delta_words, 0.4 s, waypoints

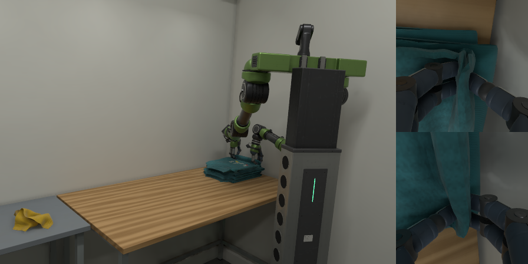R 449 554 2243, 27 91 31, 69 -41 59, 3, tips 0 -12 144, 12 8 146, -12 8 147. L 310 556 2389, 11 97 20, 73 -21 65, 4, tips 0 11 143, 12 -10 146, -12 -10 145. Base. Camera 1449, 1 16 99, 100 -5 0

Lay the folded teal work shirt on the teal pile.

R right 2 down 1 away 2 tipaway 0 close 3t500529483i500476487m500474486 L right 2 down 1 away 2 tipaway 0 close 3t500473485i500524488m500523488 B500500500
